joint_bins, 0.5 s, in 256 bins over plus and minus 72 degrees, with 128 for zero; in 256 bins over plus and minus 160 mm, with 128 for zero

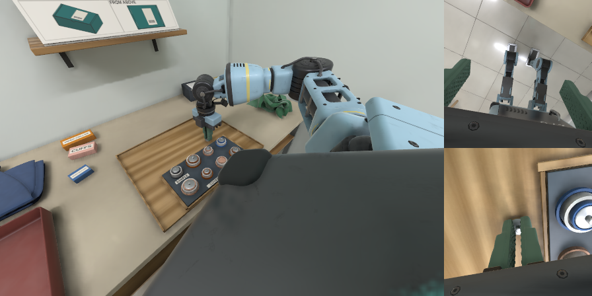R joints 131 76 -106 103 -89 81 -53, 471 -452 26, 1 1 -100, -98 17 0, 8. L joints 156 34 -78 115 129 -104 89, 345 122 320, 0 0 -100, 0 -100 0, 110. Torso joints 338. Base. Head -60 45. Camera 178 -70 440, 36 -61 -71, -86 -51 0

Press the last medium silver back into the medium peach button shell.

130 129 130 129 129 132 128 0 128 128 128 128 128 128 128 255 128 128 128 128 128 128
